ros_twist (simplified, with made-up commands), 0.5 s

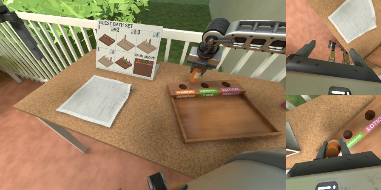R 453 -415 118, 26 -27 -93, -71 -71 0, 36. L 449 196 302, 0 0 -100, 0 -100 0, 110. Base. Head -19 48. Camera 115 -26 439, 64 -22 -74, -33 -95 0

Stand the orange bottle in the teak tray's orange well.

right_twist: {linear: {x: -0.002, y: 0.053, z: -0.003}, angular: {x: 0.00, y: 0.00, z: 0.00}}
right_gripper: {position: 0.035}
left_twist: {linear: {x: 0.000, y: 0.000, z: 0.000}, angular: {x: 0.00, y: 0.00, z: 0.00}}
left_gripper: {position: 0.110}
cmd_vel: {linear: {x: 0.000, y: 0.000}, angular: {z: 0.000}}
head: {pan: 0.00, tilt: 0.00}
